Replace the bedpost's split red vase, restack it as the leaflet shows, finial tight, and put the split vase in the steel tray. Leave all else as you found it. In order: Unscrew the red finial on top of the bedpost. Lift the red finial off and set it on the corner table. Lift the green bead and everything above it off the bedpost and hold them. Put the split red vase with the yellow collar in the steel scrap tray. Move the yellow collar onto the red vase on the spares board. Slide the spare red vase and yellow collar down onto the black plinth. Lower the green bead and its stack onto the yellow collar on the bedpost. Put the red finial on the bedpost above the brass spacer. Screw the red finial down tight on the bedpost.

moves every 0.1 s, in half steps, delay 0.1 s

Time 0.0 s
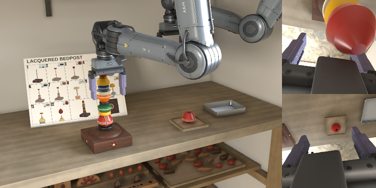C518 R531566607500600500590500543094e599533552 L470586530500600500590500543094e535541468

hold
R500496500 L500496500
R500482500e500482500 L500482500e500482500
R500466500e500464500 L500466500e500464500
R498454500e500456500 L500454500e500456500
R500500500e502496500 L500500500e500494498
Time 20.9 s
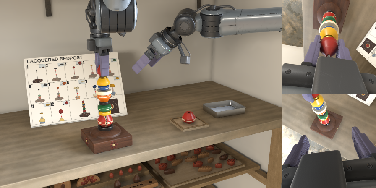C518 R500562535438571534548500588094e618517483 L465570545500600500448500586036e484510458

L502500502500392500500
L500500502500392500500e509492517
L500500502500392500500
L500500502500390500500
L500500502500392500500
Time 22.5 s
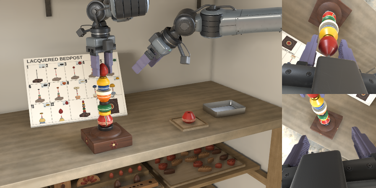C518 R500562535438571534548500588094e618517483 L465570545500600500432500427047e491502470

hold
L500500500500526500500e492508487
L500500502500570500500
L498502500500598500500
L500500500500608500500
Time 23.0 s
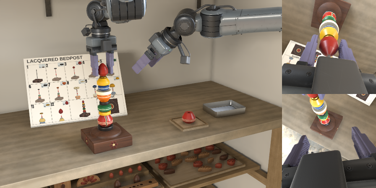C518 R500562535438571534548500588094e618517483 L465570545500600500411500454047e489504468

L500500498500610500500
L500500500502608498500
L500500500502608498500
L500500500502608500500
L500500500500608500500
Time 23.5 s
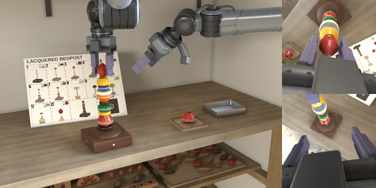C518 R500562535438571534548500588094e618517483 L465570545500600500416500555047e485508461

L500500500500608500500
L500500500500608500500
L500500498500608498500
L500500502500608498500
L498500502502608500500
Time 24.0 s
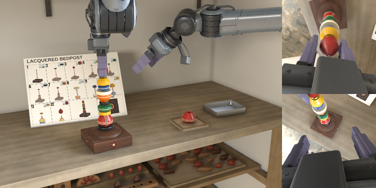C518 R500562535438571534548500588094e618517483 L465570545500600500505500600047e483510457

L500500500502608500500
L500500498500608498500
L500500500500608500500
L500500502500608500500e484492515
L500500500498608500500
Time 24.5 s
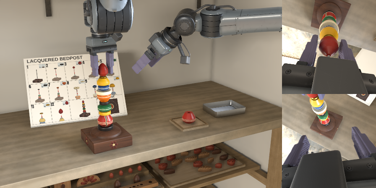C518 R500562535438571534548500588094e618517483 L465571545500600500589500545047e481510457

L498498500500608500500
L500500500500608498500
L500500500500608498500
L500498502500608500500
L500500500500608500500
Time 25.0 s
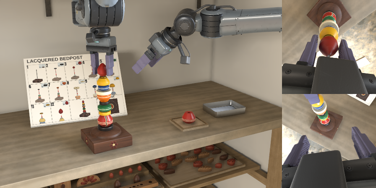C518 R500562535438571534548500588094e618517483 L465570545500600500584500446047e476507461

L500502500500610500500
L500500500500608500500
L500498500498608500500
L500498500498608500500
L498500500500608498500
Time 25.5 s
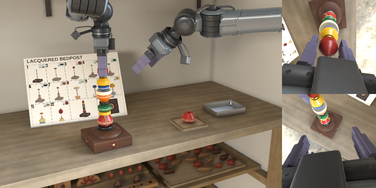C518 R500562535438571534548500588094e618517483 L465570545499600500494500400047e467500467

L500500500500608498500
L500500500500608500500
L500500500500608500500
L500500500500608498500
L500500500500608498500
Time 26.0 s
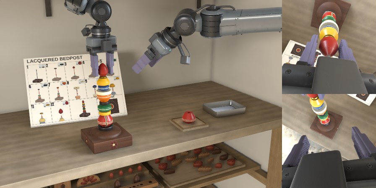C518 R500562535438571534548500588094e618517483 L465571545500600500411500454047e458493471

L500500500500610500500e487484506
L500500500500610500500
L502500502500584500500
L498498502500540500500
hold
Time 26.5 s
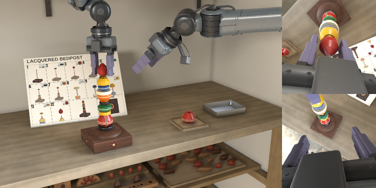C518 R500562535438571534548500588094e618517483 L465571545500600500409500541047e454488474

L500500498
hold
hold
L500500500500500500460
L500500500500500500460
L500500500500500500460
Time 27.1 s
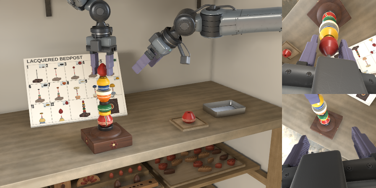C518 R500562535438571534548500588094e618517483 L465570545500600500409500542047e454488474

L500500500500500500460
L500500500500500500490
L500500500500500500490
L500500500500474500490
L500500500500430500500
L500500502500400500500
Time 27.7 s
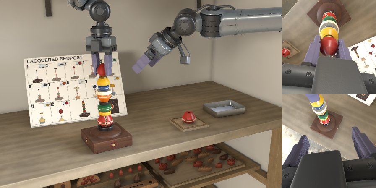C518 R500562535438571534548500588094e618517483 L465570545500600500406500535036e454488474

L500500502500392500500e519524489
L500500502500390500500
L500500500500390500500
L500500500500392500500
L500500500500392500500
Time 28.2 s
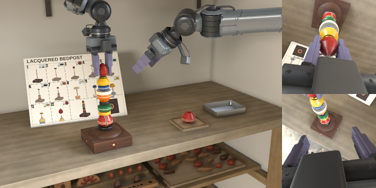C518 R500562535438571534548500588094e618517483 L465570545500600500420500440036e459494471

L500500500500390500500e530524485
L500500502500390500500e543534479
L498500500500390500500
L498500500500390500500e543534475
L498500500500392500500
